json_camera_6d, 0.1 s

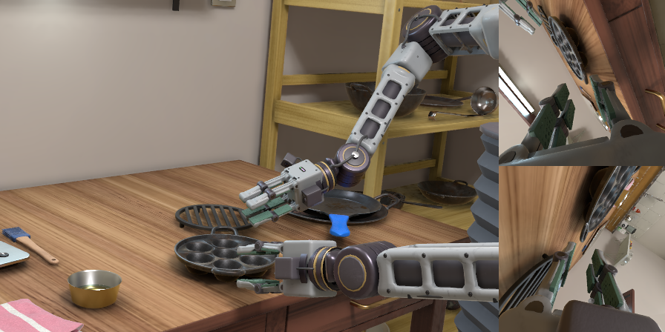R 9 83 1535, -87 37 -34, -12 -81 -58, 31. L 11 160 1216, -66 8 75, -1 99 -12, 38. Camera 499, 8 -97 -23
{"right": {"position": [0.009, 0.083, 1.535], "rotation": [0.482, 0.463, -0.744, -0.117, -0.808, -0.578], "gripper": 0.031}, "left": {"position": [0.011, 0.160, 1.216], "rotation": [0.751, 0.083, 0.655, -0.008, 0.993, -0.117], "gripper": 0.038}}

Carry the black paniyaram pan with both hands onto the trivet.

{"right": {"position": [0.008, 0.082, 1.535], "rotation": [0.514, 0.470, -0.717, -0.097, -0.799, -0.593], "gripper": 0.031}, "left": {"position": [0.011, 0.160, 1.215], "rotation": [0.751, 0.081, 0.656, -0.003, 0.993, -0.118], "gripper": 0.038}}
